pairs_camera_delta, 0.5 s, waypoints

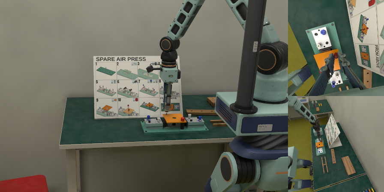R 101 44 1589, -2 94 33, -15 -33 93, 15. Base. Camera 649, 3 -94 -33

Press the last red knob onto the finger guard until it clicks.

position x=+0 y=+10 z=+3 rotation rx=+0.1 ry=+0.0 rz=+0.1 grip=-15 | base forward=+0 left=+0 turn_left=+0.0
